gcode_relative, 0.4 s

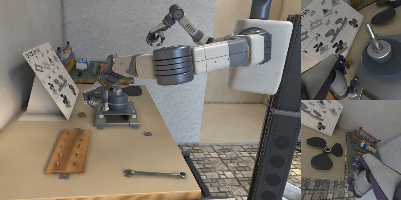R 545 -314 258, 0 0 -100, 100 5 0, 10, tips 17 29 107, 17 65 108, 6 44 74, -10 40 66, -21 39 60. L 620 246 46, 0 0 -100, -96 28 0, 22, tips 17 -21 108, 17 -73 108, 6 -44 74, -10 -40 65, -21 -39 58. Base. Camera 164 1128 414, 25 -92 -31, -96 -28 6

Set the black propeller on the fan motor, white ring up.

T1 G91 G1 X0.0 Y0.0 Z0.0 A0.0 B0.0 C0.0 S10.5
T2 G91 G1 X56.4 Y-7.7 Z-7.3 A0.0 B0.2 C-9.6 S24.7
T2 M100 (thumb) 0.1 0.2 -0.9
